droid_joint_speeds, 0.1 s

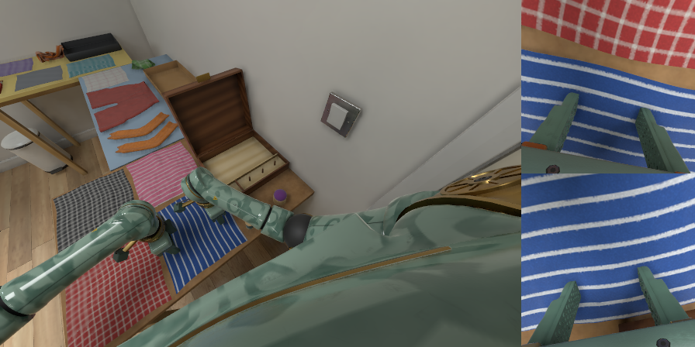R joints 24 -9 -38 80 140 127 -106, 399 3 13, 0 0 -100, 98 18 0, 60. L joints 47 38 -77 104 79 -97 14, 372 166 13, 0 0 -100, 99 16 0, 60. Torso joints 393. Base. Camera 112 -32 619, 51 -25 -82, -45 -89 0

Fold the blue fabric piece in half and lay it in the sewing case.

[0.00, 0.00, 0.00, 0.00, 0.00, 0.00, 0.00, 0.45, 0.00, 0.00, 0.00, 0.00, 0.00, 0.00, 0.00, 0.45, 0.000, 0.000, 0.000, 0.00]
